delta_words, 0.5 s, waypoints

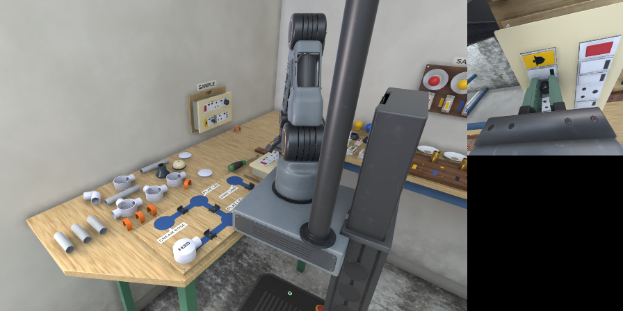R 214 546 989, 0 100 1, -77 0 64, 16. Base. Camera 626, 0 46 89, 100 0 0

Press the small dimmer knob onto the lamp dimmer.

R up 4 tipaway 0 open 15 B499500500
